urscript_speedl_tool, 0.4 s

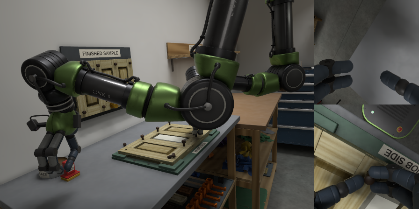R 131 291 811, 0 100 1, 3 1 -100, 6, tips 0 -12 129, 12 11 130, -12 11 130. L -241 228 448, -3 93 -38, 8 38 92, 36, tips 0 27 129, 12 -26 130, -12 -26 131. Base. Camera 320, -2 19 98, 100 9 0

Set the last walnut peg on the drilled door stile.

speedl(in_tool([-0.001, 0.001, -0.014, 0.00, 0.00, 0.00]), a=5) # right
rq_move(221) # right
set_thumb([0.000, -0.005, 0.002]) # right
set_index([0.000, 0.004, 0.001]) # right
set_middle([0.000, 0.004, 0.001]) # right
speedl(in_tool([0.000, 0.000, 0.000, 0.00, 0.00, 0.00]), a=5) # left
rq_move(182) # left
set_thumb([0.000, 0.000, 0.000]) # left
set_index([0.000, 0.000, 0.000]) # left
set_middle([0.000, 0.000, 0.000]) # left
set_base([0.000, 0.000, 0.000])
